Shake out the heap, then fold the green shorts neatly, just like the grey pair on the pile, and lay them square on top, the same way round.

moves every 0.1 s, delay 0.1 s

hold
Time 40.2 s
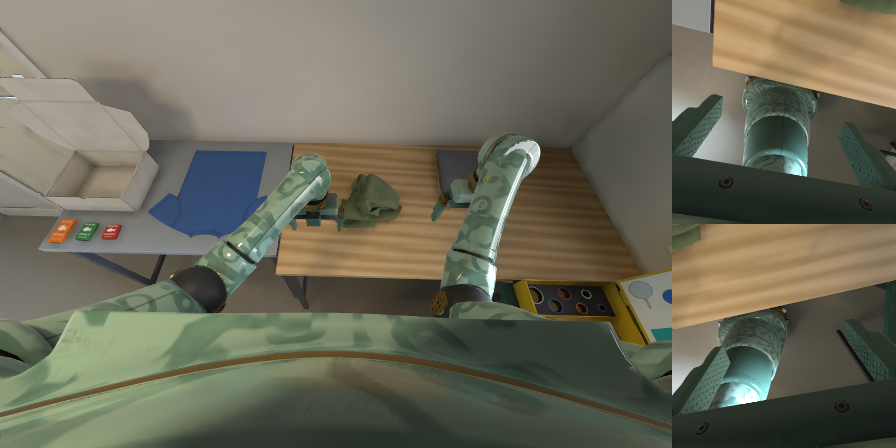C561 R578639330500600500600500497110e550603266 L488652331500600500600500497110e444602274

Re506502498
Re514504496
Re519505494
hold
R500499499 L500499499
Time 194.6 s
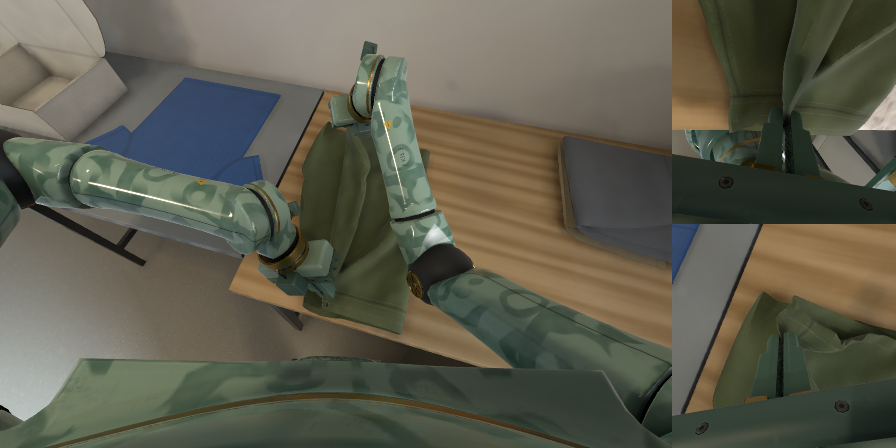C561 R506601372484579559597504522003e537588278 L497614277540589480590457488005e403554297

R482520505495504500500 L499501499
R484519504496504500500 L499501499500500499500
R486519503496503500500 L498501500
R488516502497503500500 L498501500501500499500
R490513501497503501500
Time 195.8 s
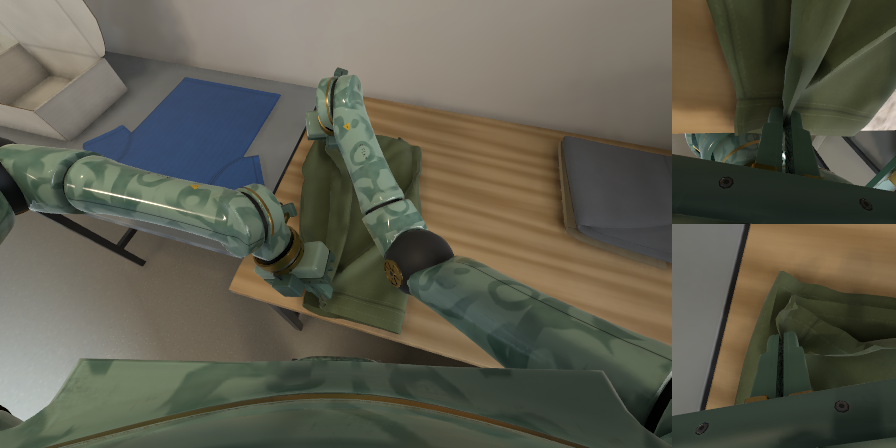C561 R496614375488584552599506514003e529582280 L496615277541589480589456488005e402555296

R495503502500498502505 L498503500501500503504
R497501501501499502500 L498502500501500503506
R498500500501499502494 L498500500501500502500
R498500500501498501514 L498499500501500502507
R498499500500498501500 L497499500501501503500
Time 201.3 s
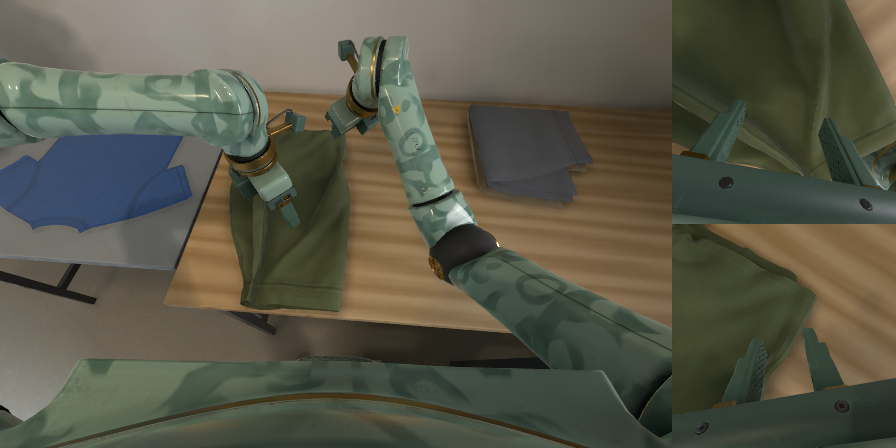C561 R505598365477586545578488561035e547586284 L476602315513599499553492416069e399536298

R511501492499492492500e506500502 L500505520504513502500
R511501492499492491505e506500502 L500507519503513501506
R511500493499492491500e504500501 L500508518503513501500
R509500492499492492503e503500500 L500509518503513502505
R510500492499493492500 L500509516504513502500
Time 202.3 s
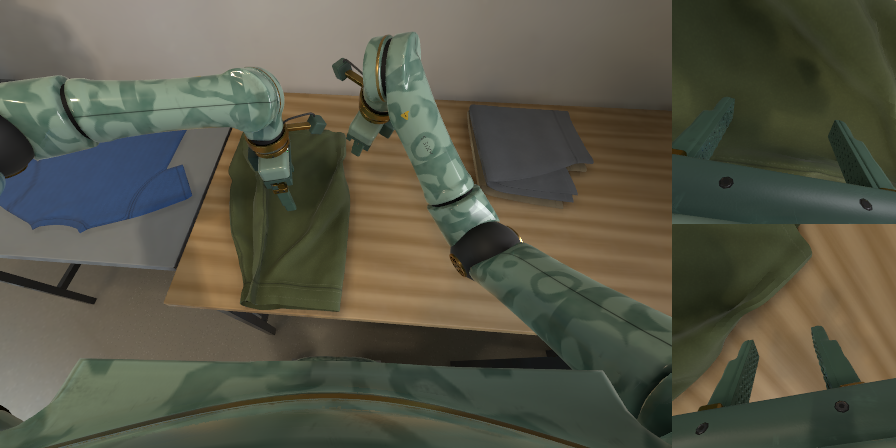C561 R517599356493593537549471582051e556586285 L476611333509600504509503400089e406545301

R510502489498486491500 L483512506501504500500
R506501491498488492500 L481507503501503500500
R504501492498492494500 L478503502
R503500494498495496500 L474501502
R502500496499496497500 L471500501
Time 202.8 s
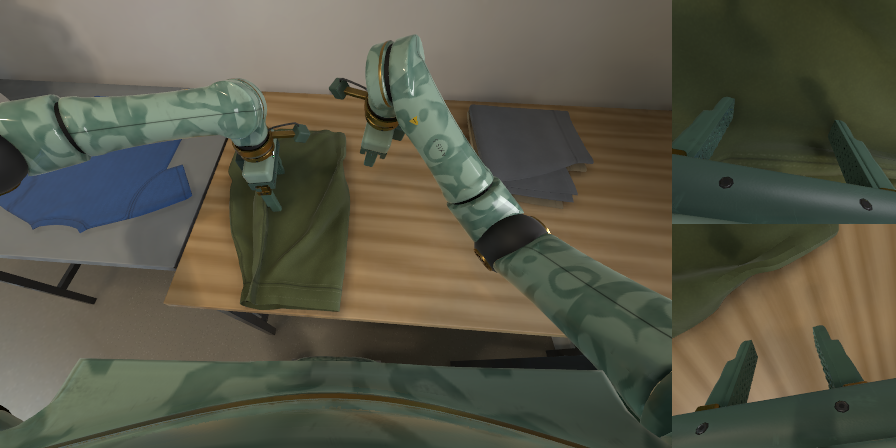C561 R521600351500595533525469592054e564583287 L467616336509599504501504400089e401548297

R501500496499495497500 L470500501
R501500496499496498500 L471500501
R501500497499496498500 L471499501
R500500497500497498500 L472499502
R500500497500498499500 L471499502
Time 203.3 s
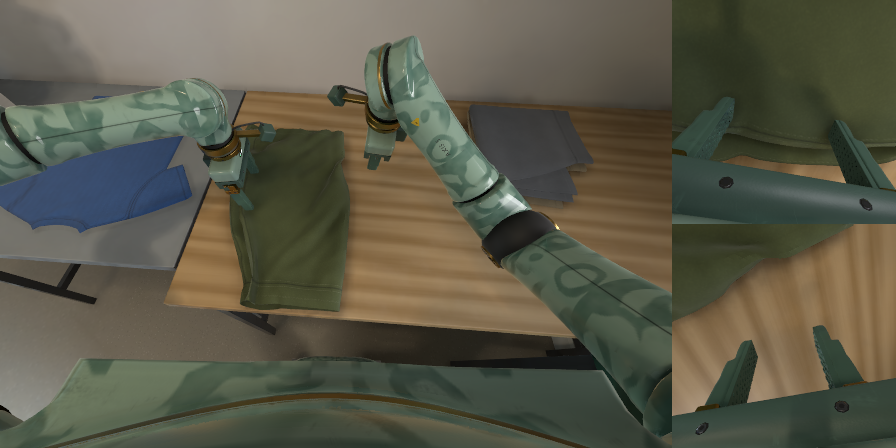C561 R522601349502595531516469594054e567582288 L451616337509599504501504400089e391547290

R500500498500498500500 L471499501
R500500498500498500500 L472499501500500500497
R500499498500498499500 L476499501
R500500498500498499500 L480498501500501500491
R500500498 L485491503501502499500
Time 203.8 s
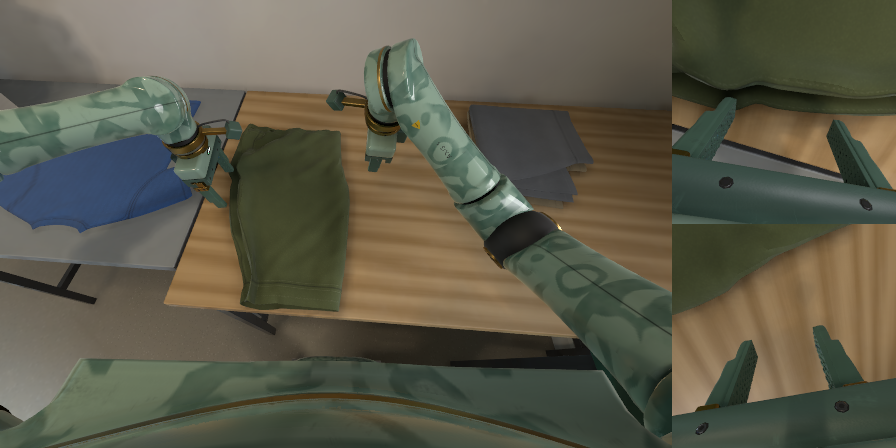C561 R522601348502595531512469594054e567582288 L437616339510599504501504400086e383547284

R500500498500499500500 L488482504502503498491
R500499498500498500500 L492471505503503497500
L494467506503503497500
R500500499 L497477504
L499491501500501499500
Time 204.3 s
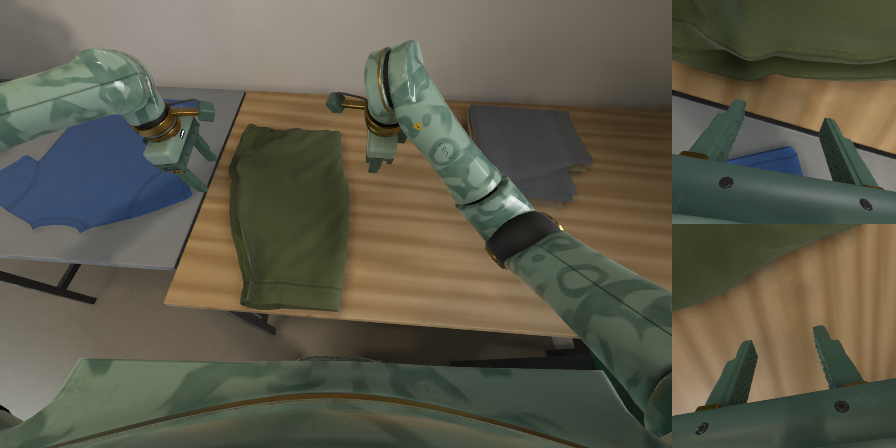C561 R521601347502595531509469595054e568583288 L431606341514599508497508400070e379543280

hold
hold
L501500500
hold
R496500499499500499500 L503500500500500500497
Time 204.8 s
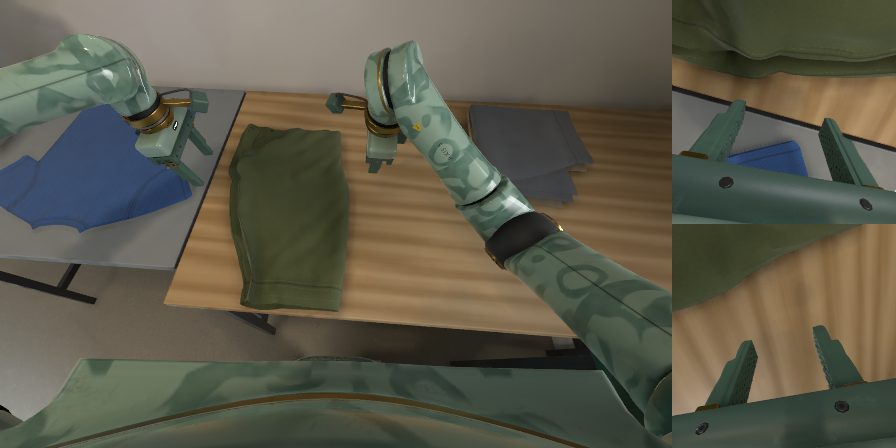C561 R521601347502595531509469595054e568583288 L431603342515599507496508400070e379542280

R488501497497500499500e494494505 L508500500
R480502494496499500500e488493506 L514500502499501501496
R476503493495499501500e483495505 L517500503498501501500
R475504493494500500500 L518501502498501500495
R474504493493500500500 L518501502498502500500
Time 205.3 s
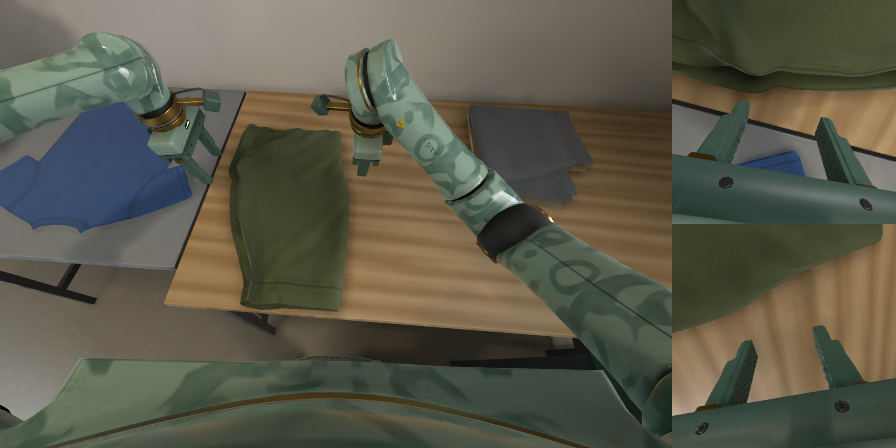C561 R514602346502597526508474596054e563580290 L436604342514599506495506400063e382542284

R475505493493499500500 L515502502498502500500
R478507492493499501500 L514503502498501500500
R481508493493499501500 L512505501
R483508494493500501500 L510506500499500500500
R485508495494500501500e481500497 L508508500498500500497
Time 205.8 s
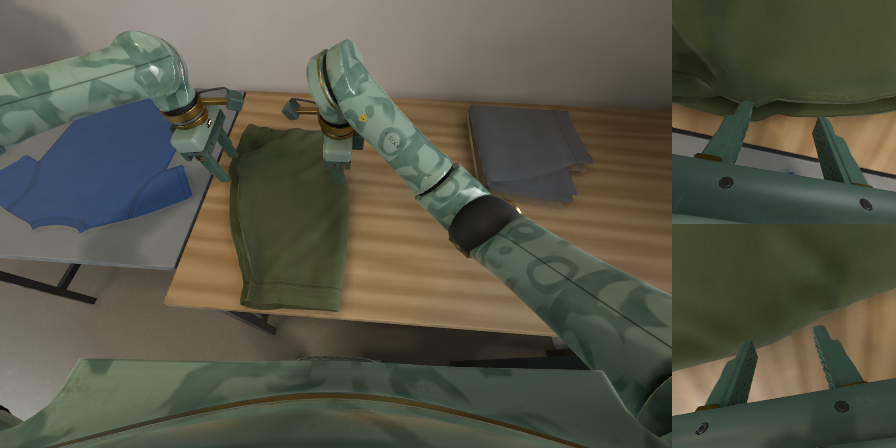C561 R501606342501599511507489599054e549578291 L444606343514599502493503400058e388544289

R488509495494500501500e483501496 L506510500
R491509496494500500500 L505510500499500500500
R494508497496500500500 L503509500
R496505497497500500500 L502506500
L501503499
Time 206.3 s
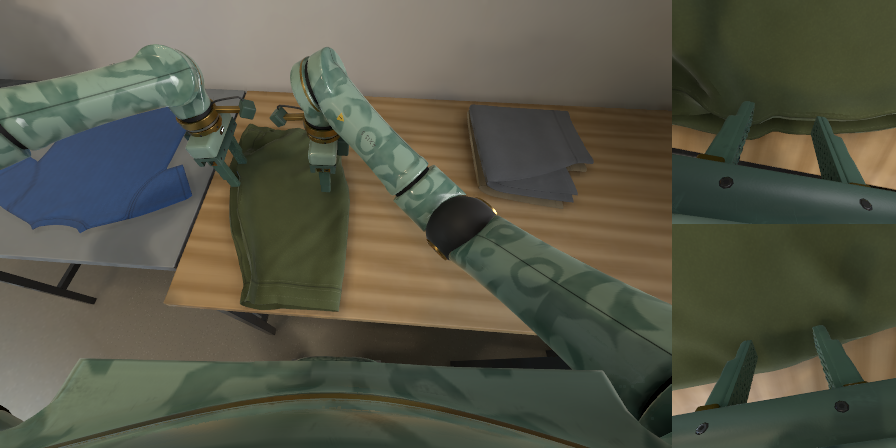C561 R496611340501600501508499600054e543577290 L447611344514599499493500400055e391546291

L501500499499500500500
hold
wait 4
L500499499
hold
hold
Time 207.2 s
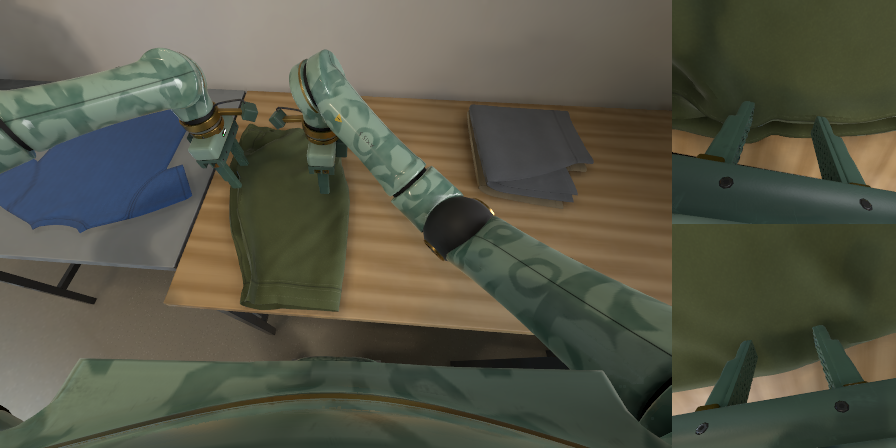C561 R495611340501600500508500600054e543577290 L447611344514599499493500400055e391546291

hold
R500502500 L500501500501500501500
R500504500 L501503499
R500505499500500501500 L501505499500500501500
R500506499 L501506500500500502500
R500507500 L501507500
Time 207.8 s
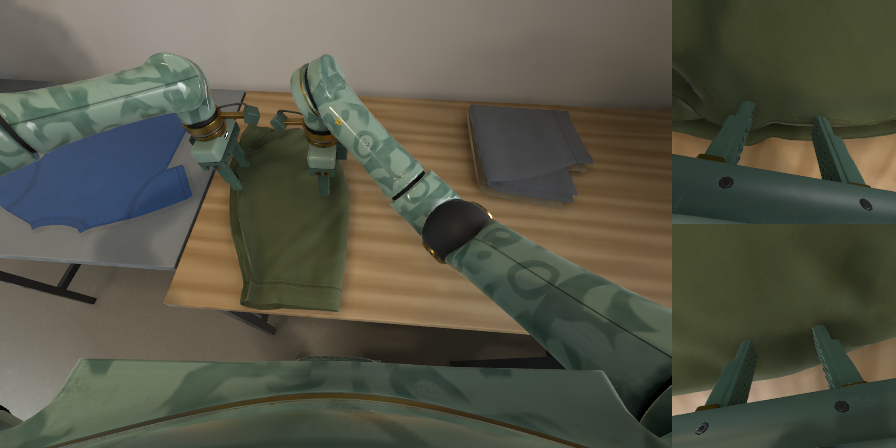C561 R495614340500600500508500600054e542579289 L447614344512599499493500400055e392547292

R499507500 L501507499501501502500
R499507499 L501507499
R500507499500500500503 L502506499500500502500
R501506500 L501505500
R501505500 L501504500500500501500
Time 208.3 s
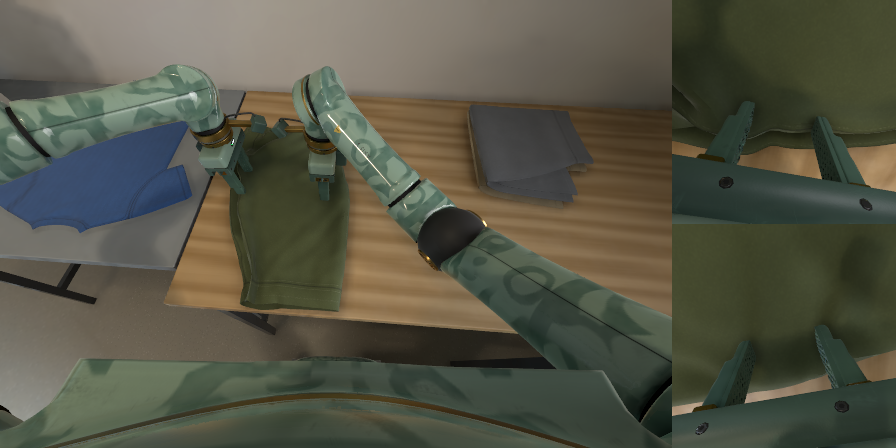C561 R495618340500600500507500600057e541580287 L448617344509600499492500400055e394549292

L500503499
R499500499500500500497
hold
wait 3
R501500500 L500500500
R501501500501500500503 L500501500
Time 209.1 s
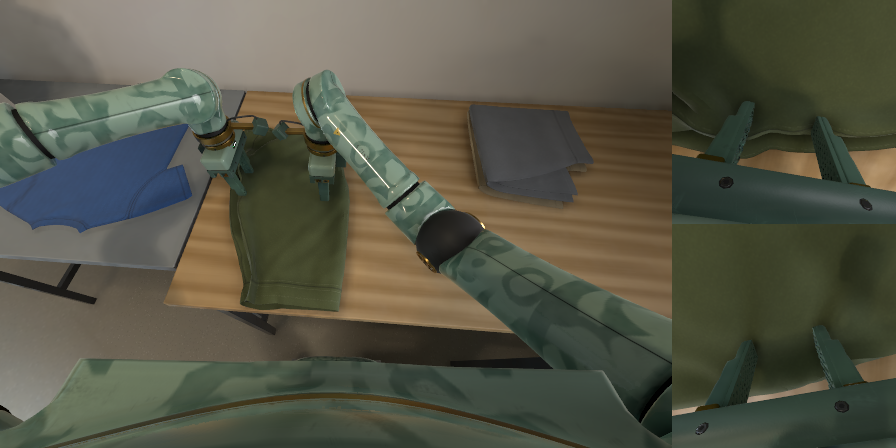C561 R495618340500600500508500600054e541581286 L448618343509600500492500400055e394549293

R500503500 L501503500
R500503499500500500500 L501503499
R500503499500500500497 L500503499
R500502499 L500503499
R500502500500500500496 L500503500500500500495
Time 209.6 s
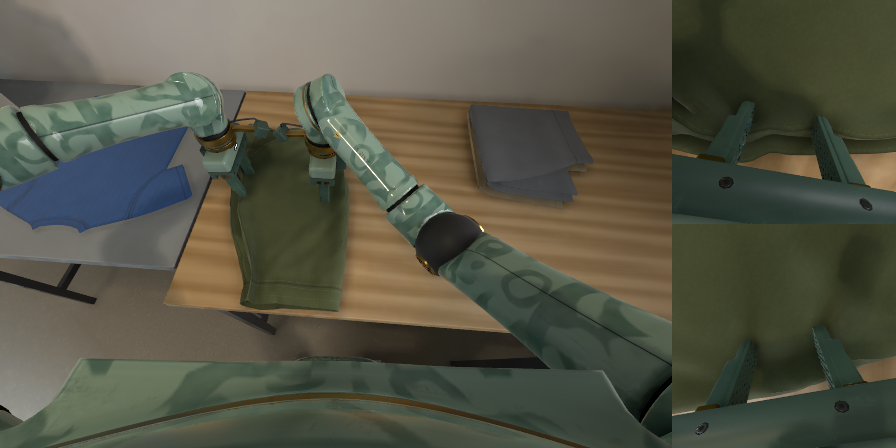C561 R495620340500600500508500600054e540581286 L448620344509600500492500400055e394550293

L501503500
R500502500
L500503499
R500503500500500500494 L500503499500500500494
hold
R500502500500500500497 L500503499500500500497
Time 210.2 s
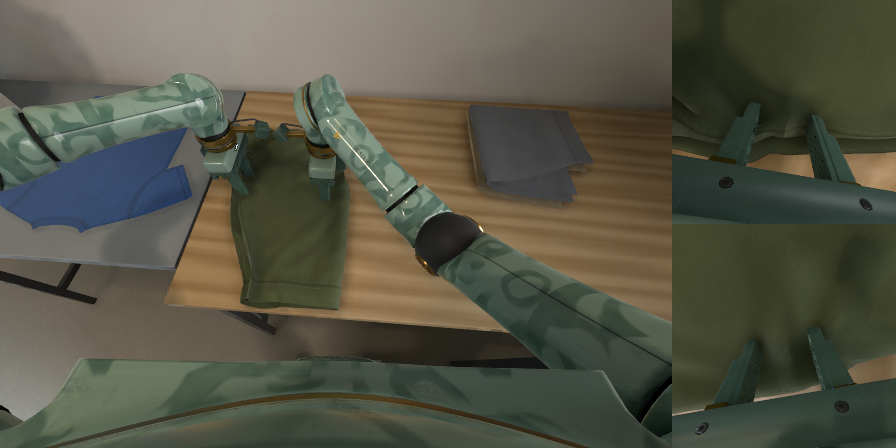C561 R495620340500600500508500600045e540582286 L448620344508600500492501400044e394550293

hold
R500503500500500500495 L500503500500500500495
hold
hold
hold
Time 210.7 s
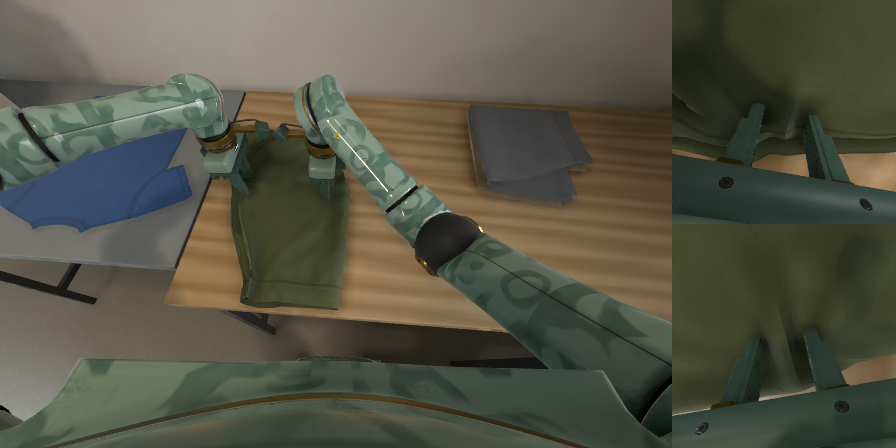C561 R495620340500600501508500600038e540582286 L448620344508600500492501400037e394550293

R500502500499500500493 L500504500499500500493
L500503500
R500503500500500500497 L500503499500500500497
hold
R501503500500500500495 L500503499500500500494
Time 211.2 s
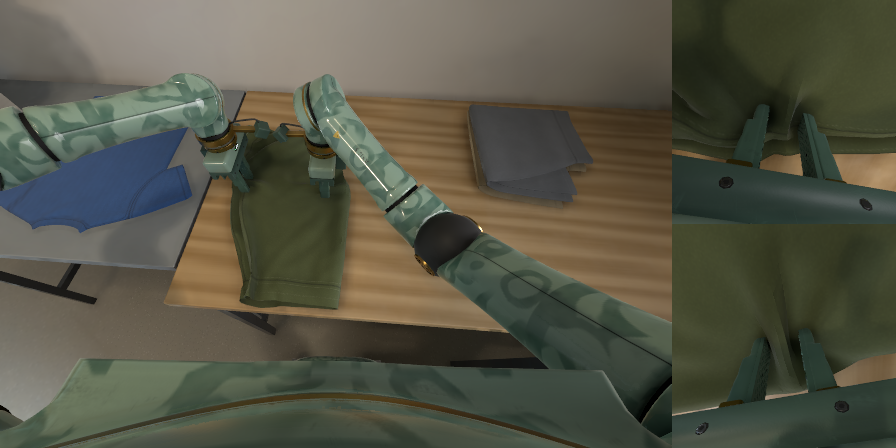C561 R495620340500600500508500600029e540581286 L448620344508600500492501400029e394550293

hold
R501503500500500500497
hold
R500503500500500500494 L500504499499500500492
hold
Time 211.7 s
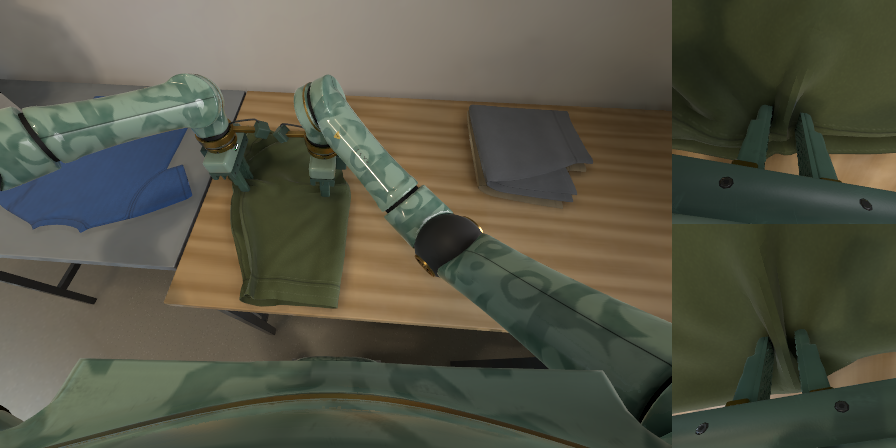C561 R495620340499600501507499600016e540582286 L448620344508600500492501400017e394550293

L500504499
L500503499
R501502500499500500493 L500503499500500500493
hold
R500503500 L499504499499500500497
hold
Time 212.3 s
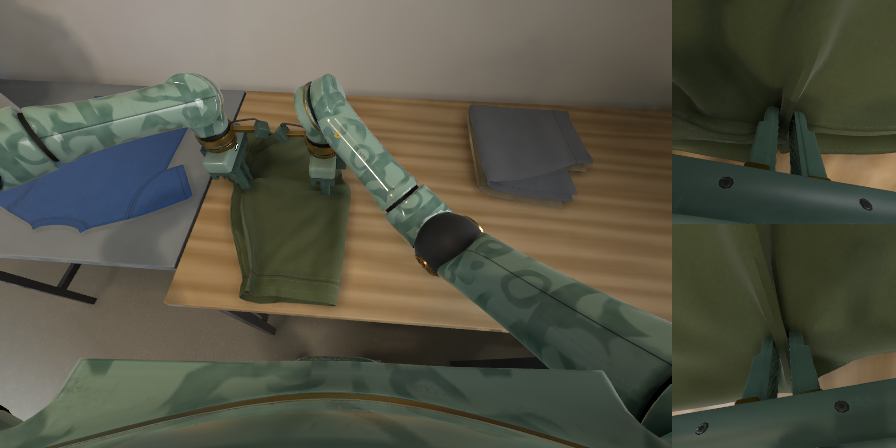C561 R495620340499600500507500600012e540582286 L448620344509600500492501400012e394550293

R501503500500500500494 L500504500500500501495
R501503500500500500494 L500504500500500501495
R500503500500500500495
R500503500500500499495 L499503499
R500503500500500499495
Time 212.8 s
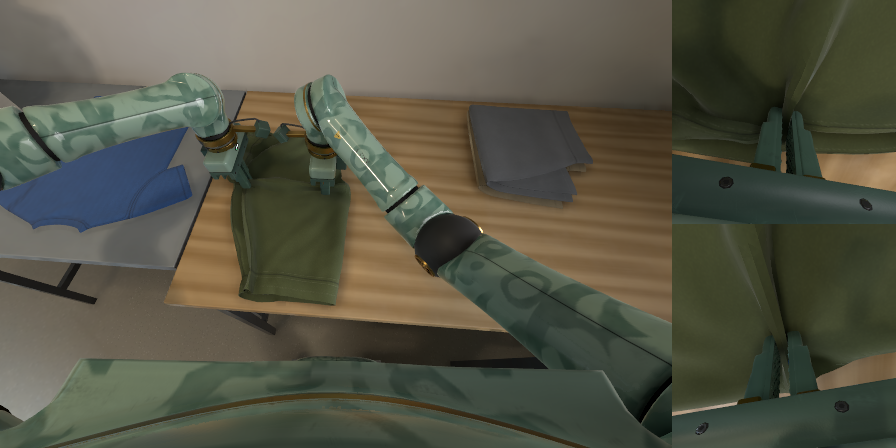C561 R495620340499600500507500600010e540582286 L448620344508600500492501400006e394550293

L499504500
hold
hold
R501499501501500501500 L499499500500500500500
R501494501502500501500 L499494500500500499500
R500488500503500501500 L499489500501500499500
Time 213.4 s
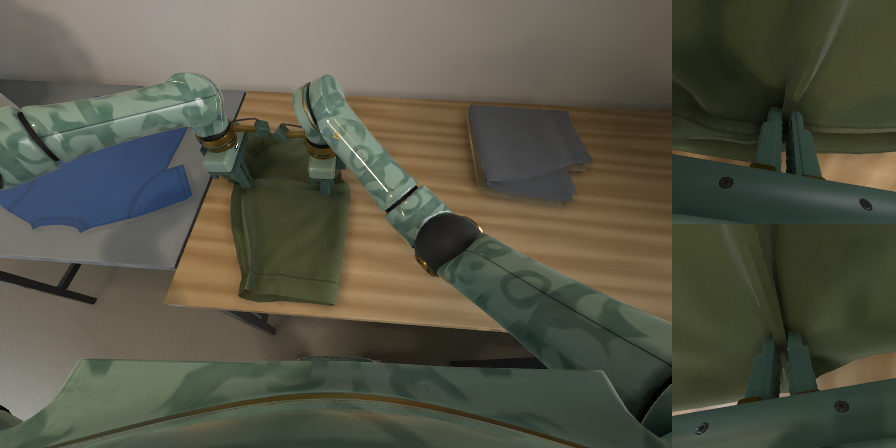C561 R495620340499600501507499600009e540582286 L448619344509600500492501400006e394550293

R500484500504500501500 L498485499501500499500
R501482500505500501500 L499482499501500498490
R500481500505500501500 L499481500501500498500
R500480500505500501500 L499480500502501498500
R500479500506500502490 L500479499502501497500
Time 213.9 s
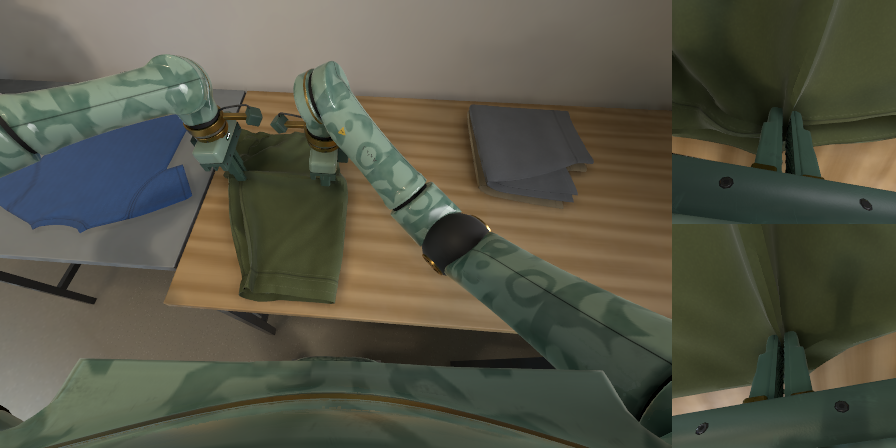C561 R495612340497600508507492599004e543582286 L448612344512599502493502400005e391546291

R500480499506500502500 L500479499502500496500
R500480499506500502500e509496505 L500478500503500496500
R501480500506500502500 L500479500503500497500
R501480500506499502500 L500480499503501497500
R500481499505499501500 L500482499502501497500
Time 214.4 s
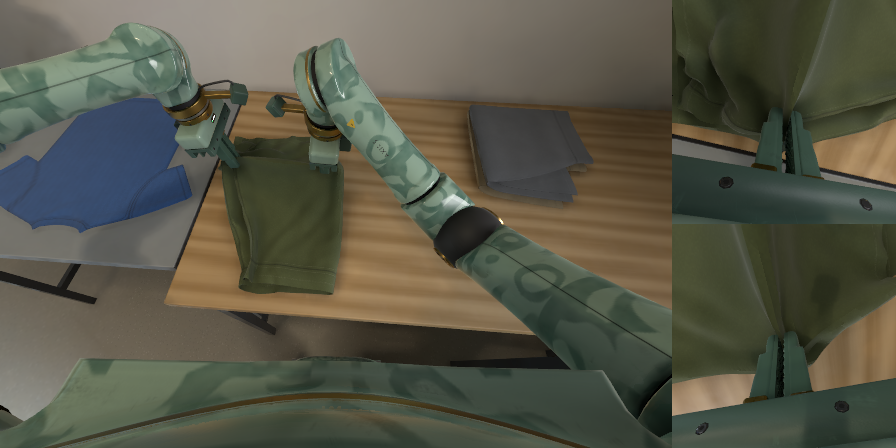C561 R495600340493598520508480598003e548580289 L448600344518598506492508401005e386542288

R500483499505500501500 L500483499502500497500
R500485500504500501500 L500486500502500497500
R501488500503500501500 L500488500502500498500
R501493500 L500492500
R500498499501500500500
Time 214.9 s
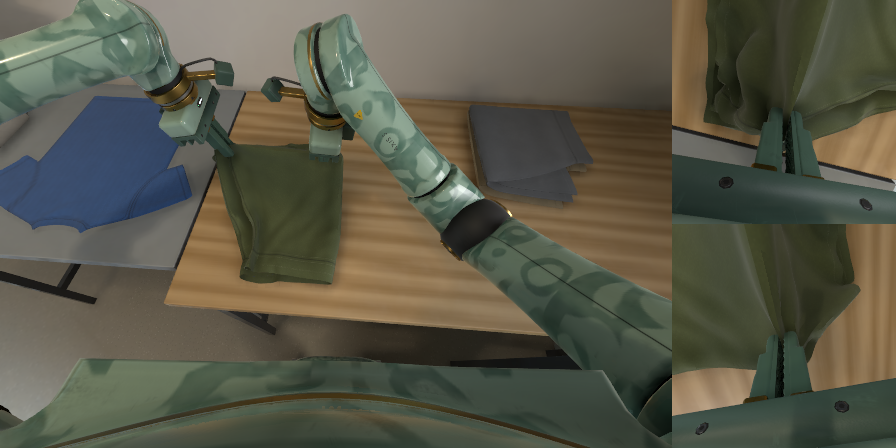C561 R495592340491596527508474596003e550579290 L448593344523597509492511401005e385540286

hold
hold
hold
R500490499503499501500 L500490499501501498500
R500480498505499502500 L500480499502501497500
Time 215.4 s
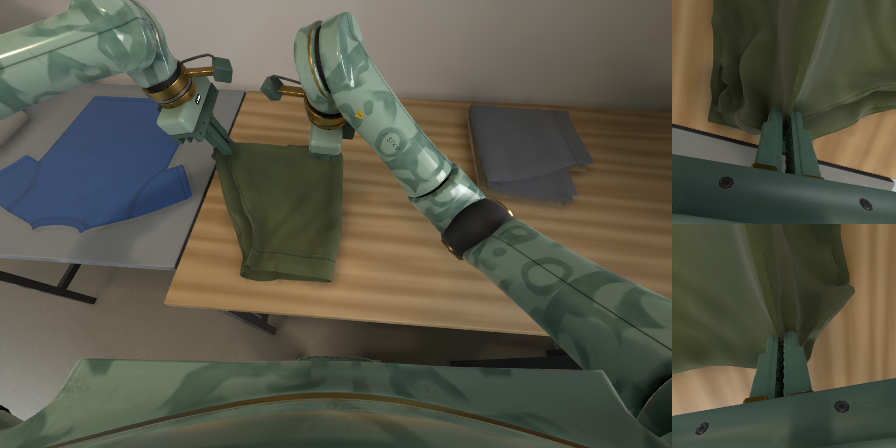C561 R495591340491595529507472596003e550578290 L448591343524597510492512401005e384539286

R500474497506499502500 L499474499503500496500
R501472498507499501500 L500472500503500496500
R501471499507499502500 L500470500504501496500
R500470500508499502500e507487510 L501470499504501495500
R500469500509499502500e507486509 L501467499504501495500
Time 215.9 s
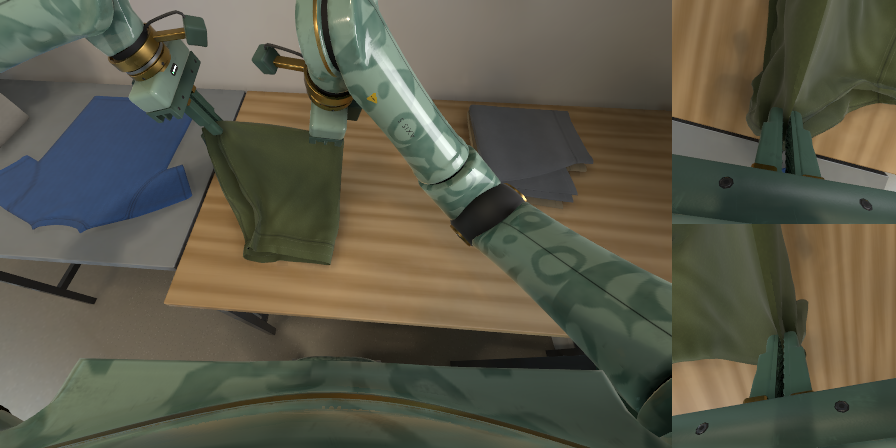C561 R495576339486590540507460591003e553573295 L448576344531594515492519402005e381535283

R501468501509498503500e506486508 L501465499503501495500
R502467502509496502500e504487507 L502462498502499493500
R503466503509494501500e504486508 L503461497501496490500
R504465505509493500500 L505458495501495489500
R505465507509492499500 L507459494500494488500
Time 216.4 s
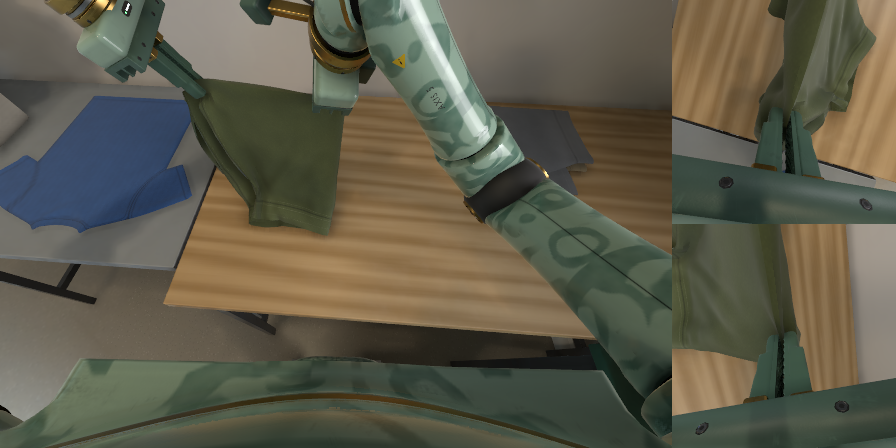C561 R496558341480582553501446584003e556565299 L449556342543588520499523403005e379529280

R507467510510491499500 L509467493499493488500
R507473511510490499500 L509479493497492489500
R506481511509490497500 L509487492494492491500
R506489511508490495500 L509492491491491493500
R506492512507490493500 L511493490490490493500
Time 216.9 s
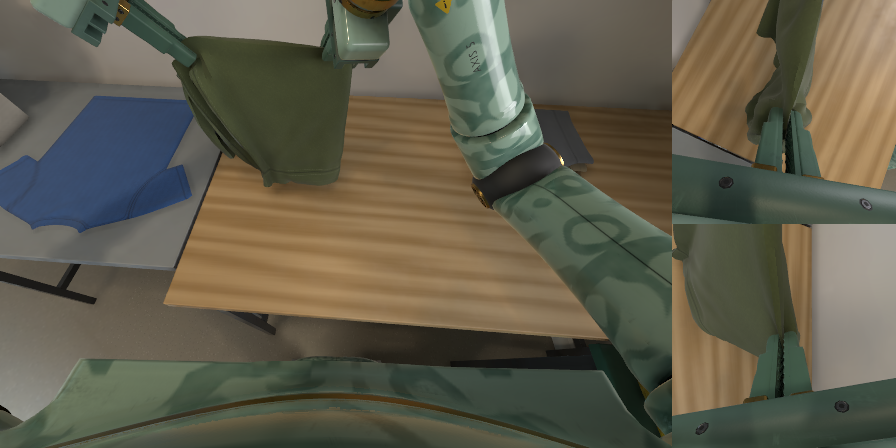C561 R499546347473574561484434573003e557562300 L454546339555581520517513402005e377527278

R506494512507489492500 L513494490490490493500
R505493512507489492500e499501499 L514494490491490493500
R505494513507489492500e495504498 L515495490491490493500
R505495513507489492500e493505498 L515496490490491492500
R505496514507489492500e493505498 L516496491489490492500e500496500
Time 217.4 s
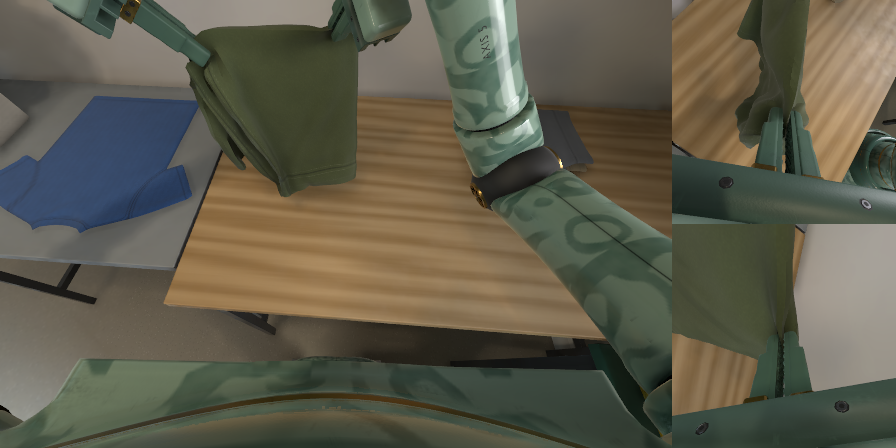C561 R502544353472572564462431561003e556562300 L460543334560578517533495406005e377526278

R505496514507489492500e493504497 L517496492490490493500
R505496513507489492500e492504497 L517496492490490493500
R504497512507489492500e492504497 L517497494490490493500
R504498512507489492500e492504498 L517498496490490493500
R504498511507489492500e492504498 L518498497489491494500
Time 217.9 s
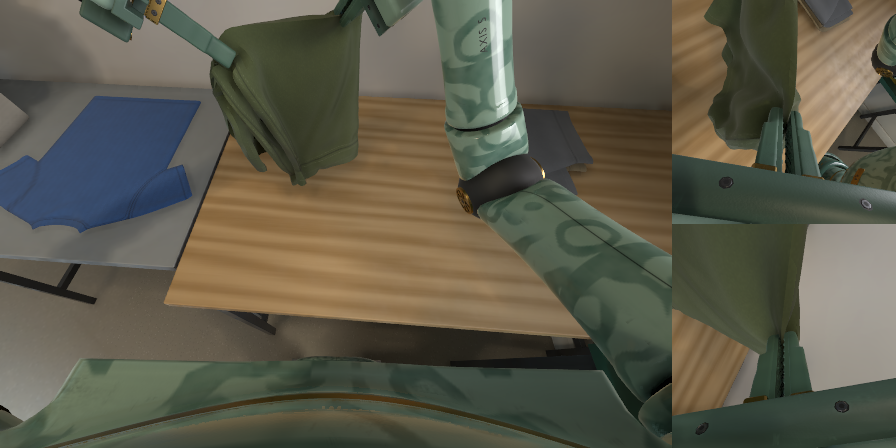C561 R504542361468569565441432543003e553564299 L469542331567573514548472417005e378524279

R504498509507490492500e492503497 L518499496488492494500
R504498509507490491500e493502498 L518498497488493494500
R503499508507490491500e496501499 L518498497488493495500
R502499508506490492500e497501499 L518499497489493495500
R503498508506490493500e495500499 L519498497489493495500
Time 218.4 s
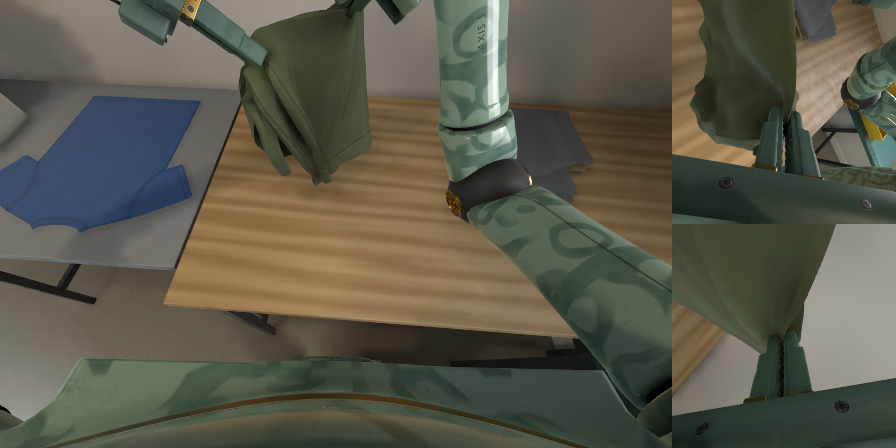C561 R506542366466567567424439522003e549566298 L479542329572569509555450433005e382523283

R503498506506491493500e497501499 L518499497489493495500
R502499506506491492500e497501499 L518499497489493495500
R502499506506491492500e495500499 L518499497489493495500
R502499505506492493500e497500500 L518499497490494496500
R502499505505492494500 L517499498491494496500
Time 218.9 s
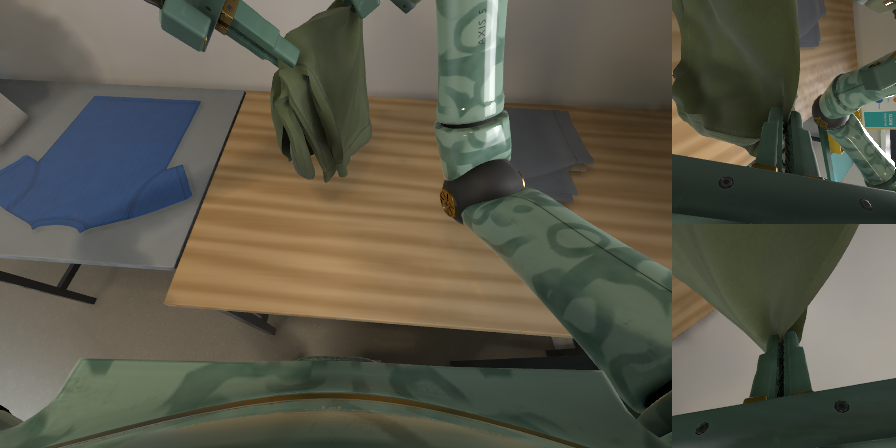C561 R507542370464565567413450501003e547566297 L490542328577564504558433454005e387522288

R502499505505492494500 L517499498491494496500
R502499504505493494500e499499500 L516499498491494496500
R502499503505493494500e495500499 L515499497492495496500
R501499503504494495500 L514499497492495497500
R501499503504494495500 L514500498492496497500
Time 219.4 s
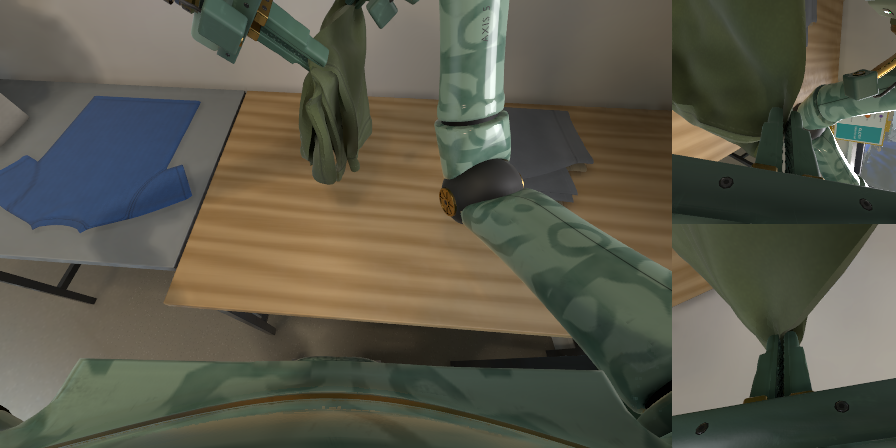C561 R508542372462564567409460487003e547566297 L498542327580560503557424470005e390522291

R501499503504495495500 L513499498494496497500
R501499502503495496500 L511499498495496497500
R500499500502497498500 L506499497497498498500
L502499498
R500499500
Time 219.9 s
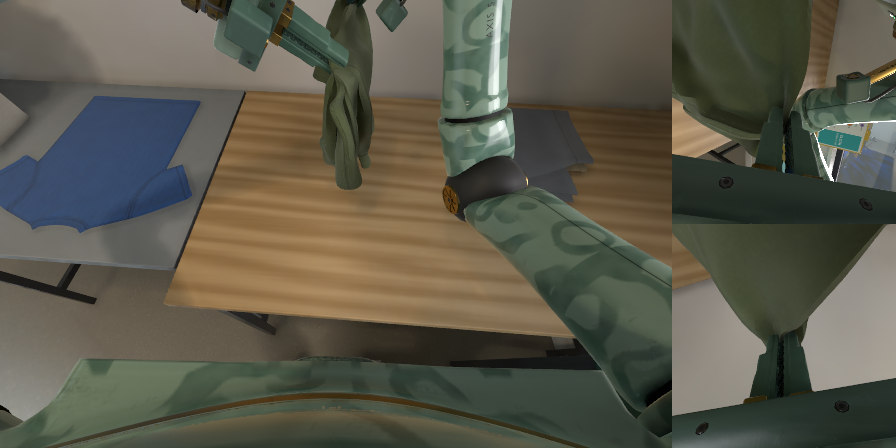C561 R508542373461564566408466478003e548565298 L503542327582557503556420481005e393522293

hold
L500499498
hold
hold
hold
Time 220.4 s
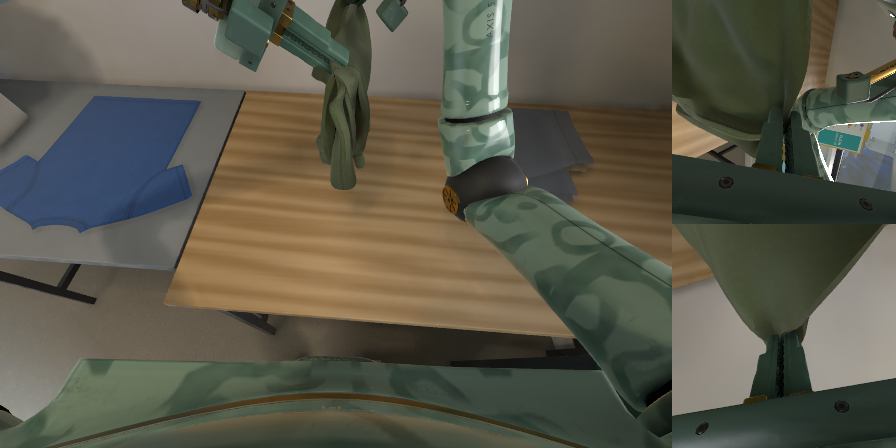C561 R508542374461564566408466478003e548565298 L503542327582557503556420481005e393522293

hold
hold
hold
hold
hold
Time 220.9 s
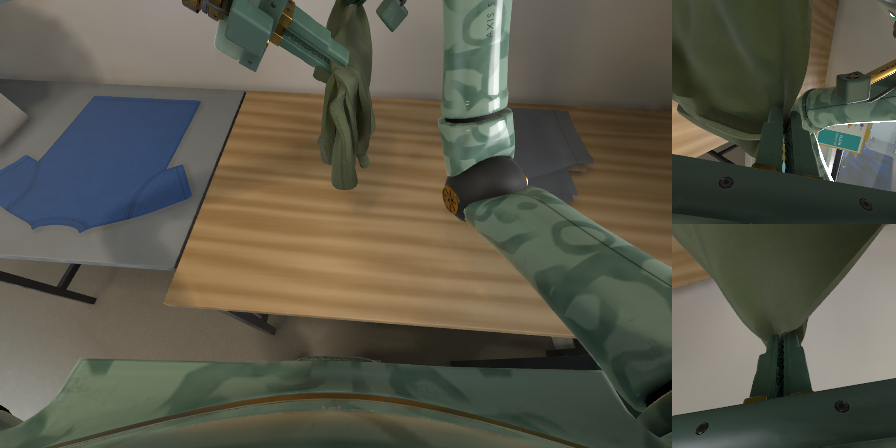C561 R508542374461564566408466478003e548565298 L503542327582557503556419481005e394522293

hold
hold
hold
hold
hold
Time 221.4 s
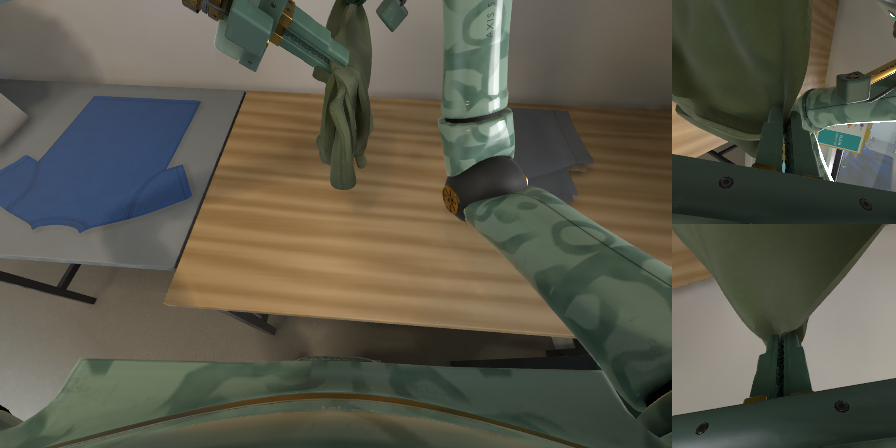C561 R508542374461564566408466478003e548565298 L503542327582557503556420481005e394522293

hold
hold
hold
hold
hold
